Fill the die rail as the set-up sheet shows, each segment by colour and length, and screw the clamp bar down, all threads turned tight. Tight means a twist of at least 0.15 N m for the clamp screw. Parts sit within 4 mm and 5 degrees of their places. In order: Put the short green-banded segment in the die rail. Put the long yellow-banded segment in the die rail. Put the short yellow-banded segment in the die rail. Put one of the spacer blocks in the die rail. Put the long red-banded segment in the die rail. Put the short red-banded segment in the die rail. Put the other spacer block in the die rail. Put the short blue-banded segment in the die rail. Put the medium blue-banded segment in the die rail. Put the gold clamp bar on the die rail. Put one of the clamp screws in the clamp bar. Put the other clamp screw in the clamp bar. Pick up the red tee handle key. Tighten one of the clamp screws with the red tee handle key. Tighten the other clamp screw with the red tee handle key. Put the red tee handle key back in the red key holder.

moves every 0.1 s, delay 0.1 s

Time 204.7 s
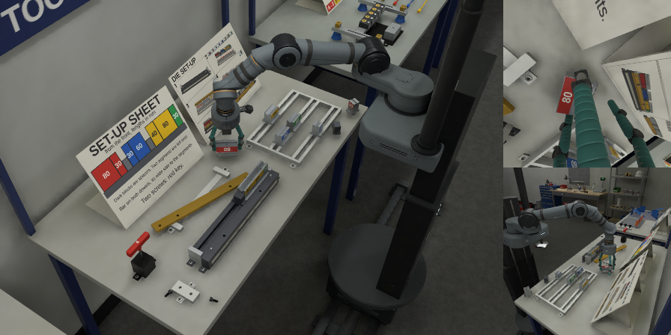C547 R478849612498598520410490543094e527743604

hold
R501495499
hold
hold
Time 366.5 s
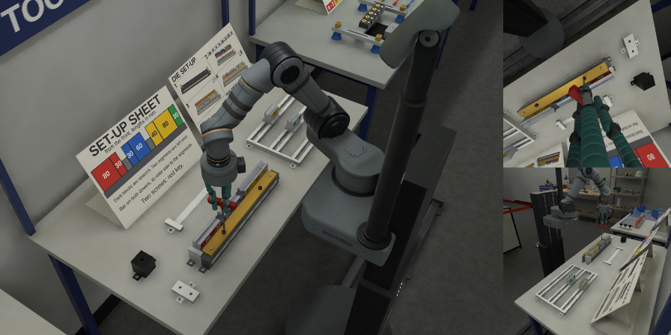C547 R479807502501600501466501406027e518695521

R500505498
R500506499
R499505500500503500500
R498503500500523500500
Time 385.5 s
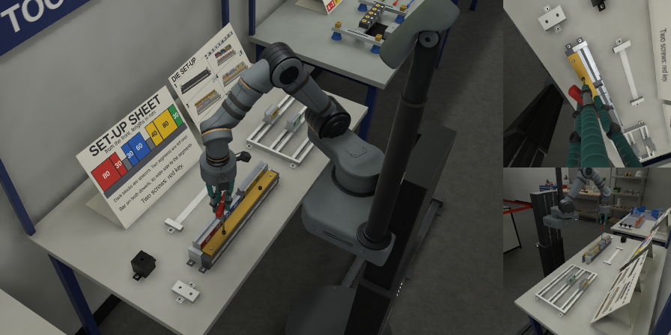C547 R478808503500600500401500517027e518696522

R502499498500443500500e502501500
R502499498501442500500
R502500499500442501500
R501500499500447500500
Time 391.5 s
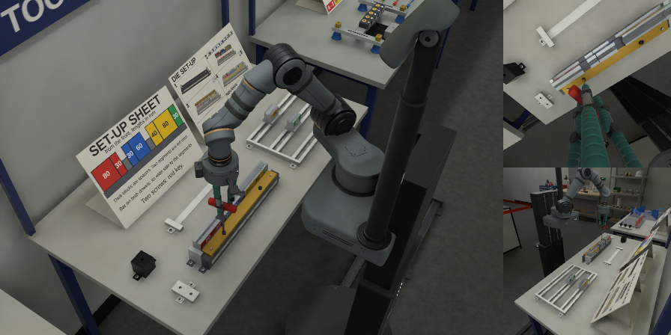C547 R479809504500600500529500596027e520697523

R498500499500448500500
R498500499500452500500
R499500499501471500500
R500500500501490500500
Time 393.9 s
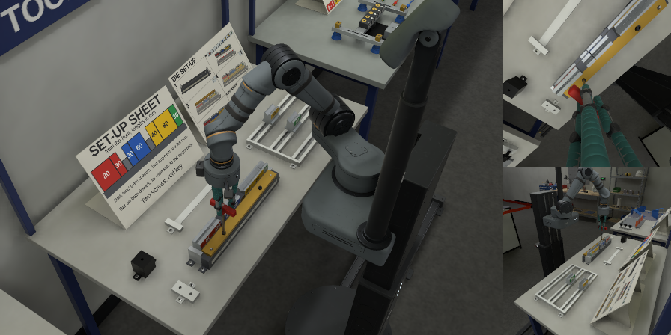C547 R480811504499600500556500583027e519698522

R500501500500515500500
R500501500500518500500
R500501500500518500500
R500501500500518500500
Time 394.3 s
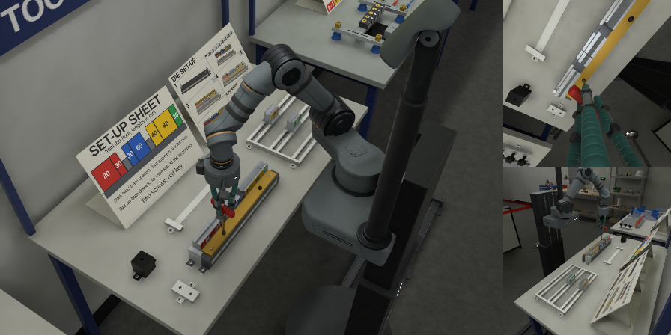C547 R480811504500600500571500571027e519698522

R500501500500518500500
R500501500500519500500
R500500500500496500500
hold
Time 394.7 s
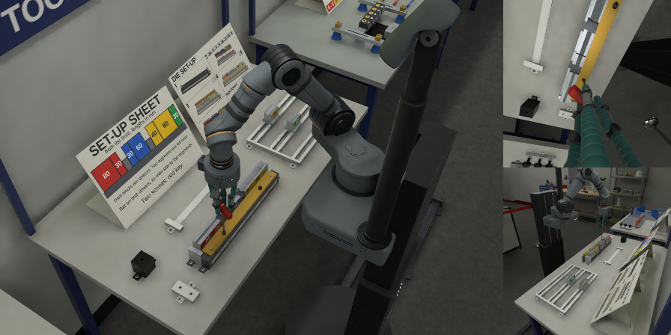C547 R480811503500600500586500551027e519698522

hold
hold
hold
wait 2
R500499500
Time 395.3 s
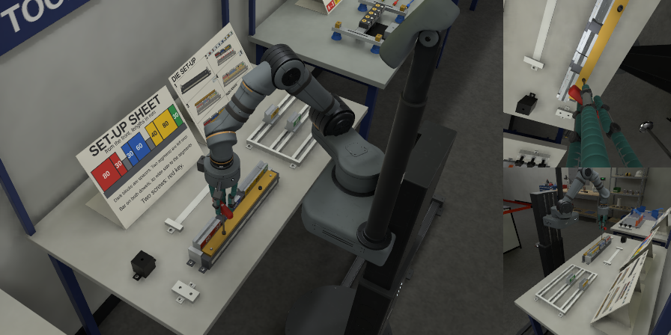C547 R480811503500600500580500560027e519698522

R500498500
R500496500
R500494500
R500495499
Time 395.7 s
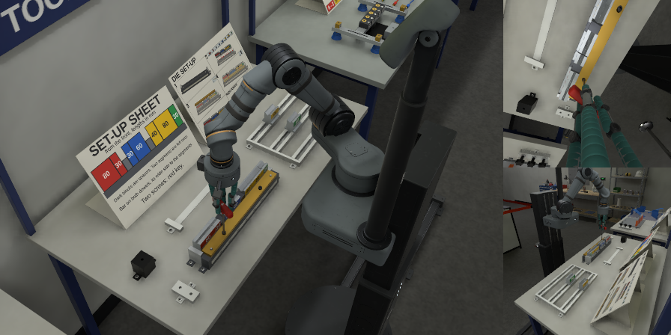C547 R480810503500600500580500559027e520697523

hold
R499499500
hold
hold
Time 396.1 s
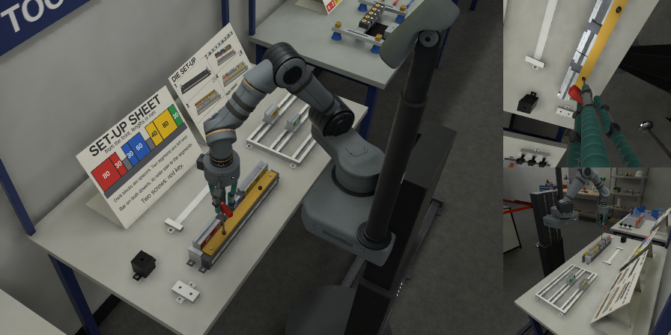C547 R480809503500600500580500560027e520697523

R500490500501500500500
R498481499501498500500
R486483494501487500500
R470491489501474500500
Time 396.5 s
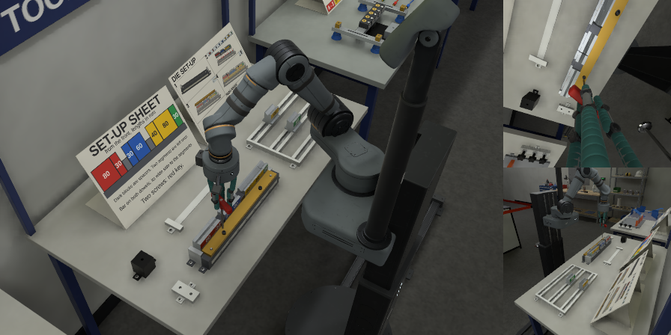C547 R479804503500600501578500563027e522695523

R455497484500462500500
R446500481500453500500
R443500480500450501500
R443500479500450502500
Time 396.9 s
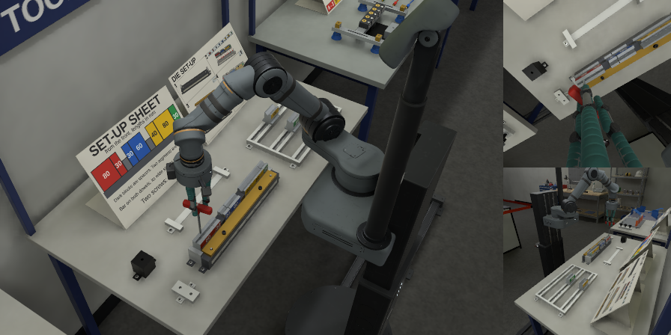C547 R458802496501600500527499596027e509700517

R443500479500450502500
R443500479500449502500
R444501479500450502500
R447502479500453502500
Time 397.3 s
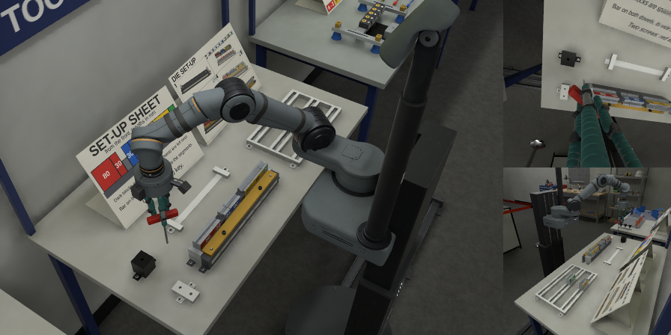C547 R433802487501600500453501588027e489711507

R457506483500462502500
R471512489501474502500
R485516495501487502500
R495516499500496501500
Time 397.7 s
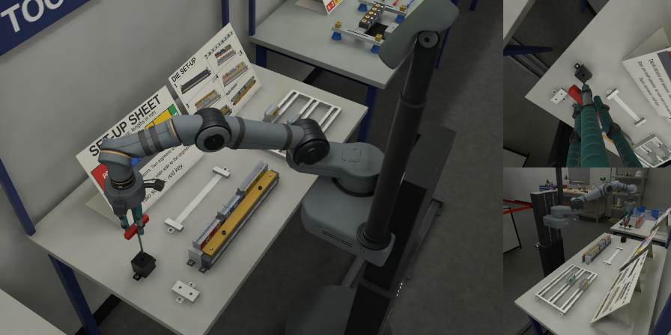C547 R417806480500600500416500554027e475726497

R499509500
R500503501
hold
hold
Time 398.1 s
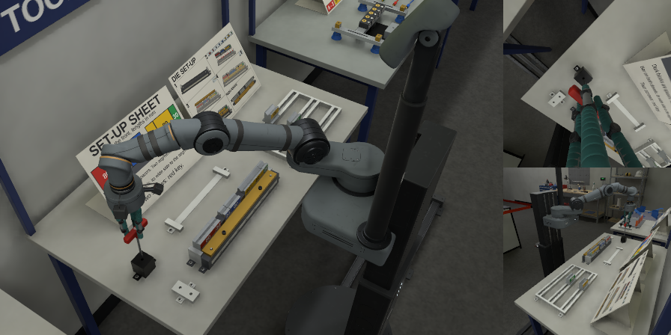C547 R417810480500600500415500553027e474729496

R500504499
R500509499
R499510499
R499508500
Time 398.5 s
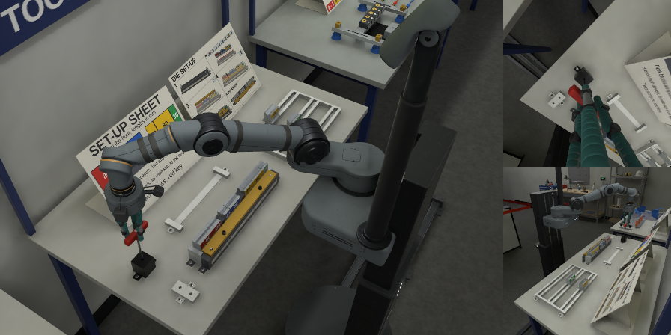C547 R417813480500600500415500553027e473730496

R500504500
hold
hold
R500507500
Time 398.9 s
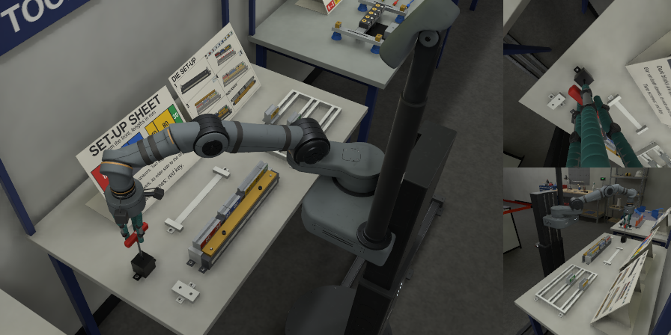C547 R417814480499600500415500553027e473731496

R500514500
R500518500
R500517499
R500514499
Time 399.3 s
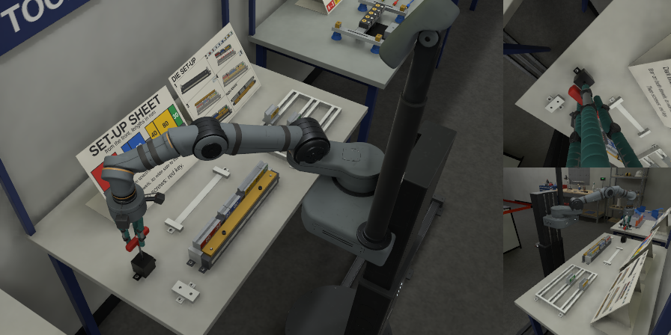C547 R417820480500600500415500553027e472734496

R500510499
R500508500
R500507500e500506502
Re500505502
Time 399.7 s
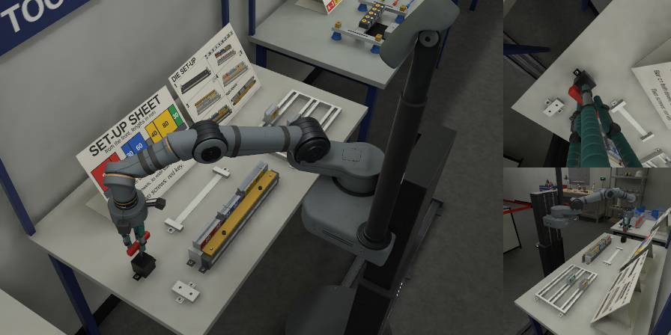C547 R417825480499600500415500553027e472736496

R500501500
hold
hold
R501500500500500500521
hold
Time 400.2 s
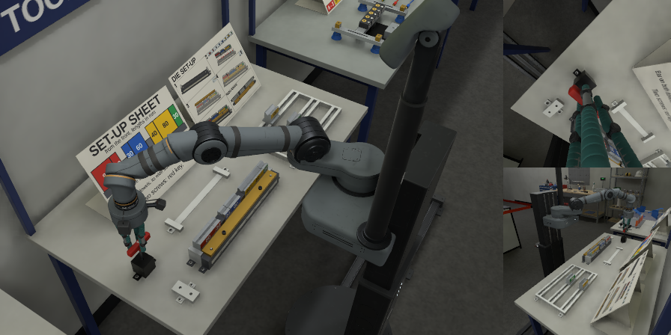C547 R417826480499600500415500553027e472738496

hold
R500500500
hold
hold
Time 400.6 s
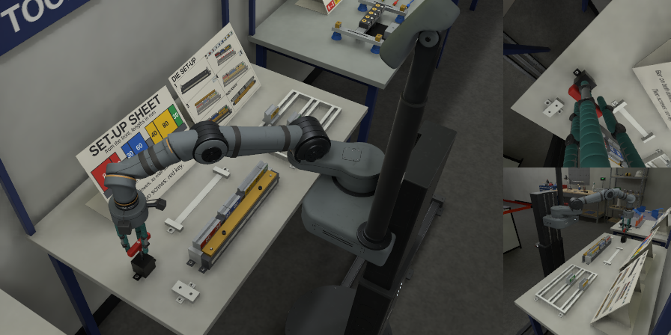C547 R417826480499600500415500553048e472738496

hold
hold
R500489500
R500476500
R500465500
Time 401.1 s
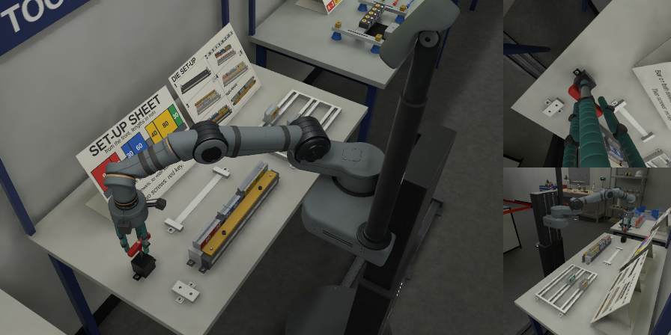C547 R417824480499600500415500553048e472737496

R500461500
R500467500
R501477500
R500489500
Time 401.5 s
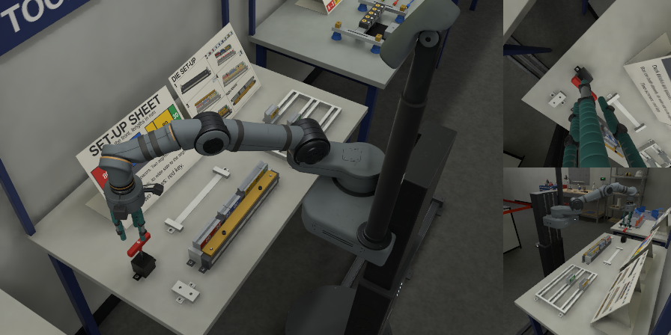C547 R416810480499600499415499553048e474729496

hold
hold
hold
hold
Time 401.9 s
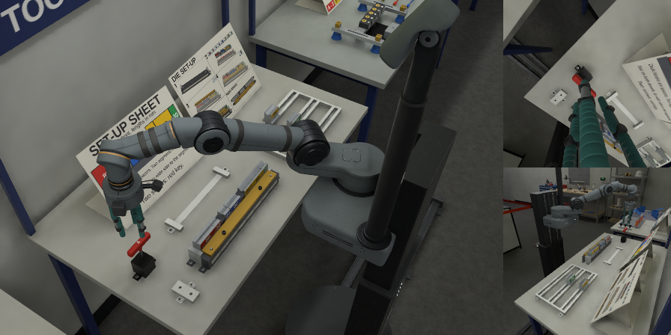C547 R417806480499600500415500553048e474728495

hold
hold
R500500500
hold
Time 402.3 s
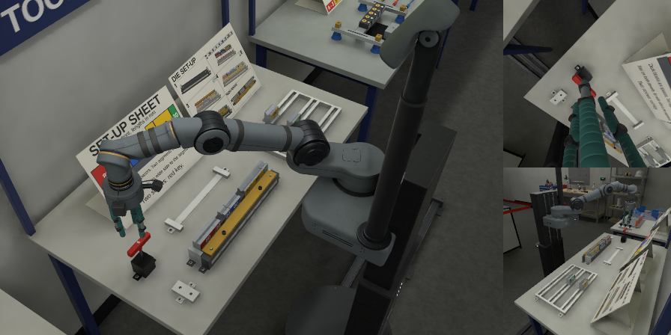C547 R417806480499600500415500553048e474728495

hold
hold
hold
hold
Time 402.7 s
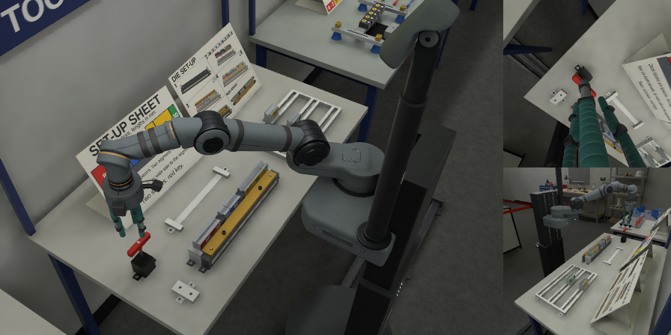C547 R417806480499600500415500553048e474728495

done
